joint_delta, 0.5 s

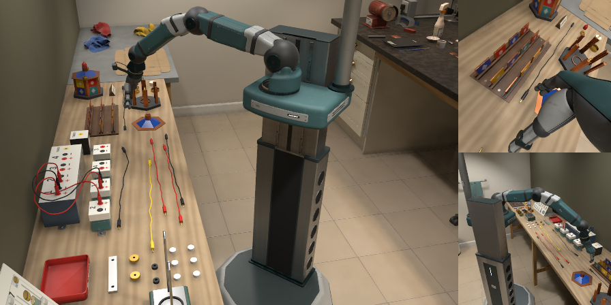R joints 89 72 54 38 49, 104 -697 135, 46 16 -88, -60 -67 -43, 96, tips 15 -12 123, 21 105 124, 4 106 125. Torso joints 828. Base. Camera 1353 645 947, -72 -47 -50, -55 83 1

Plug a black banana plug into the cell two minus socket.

R508612339555495499t500500500i500500500m500500500 B500500500
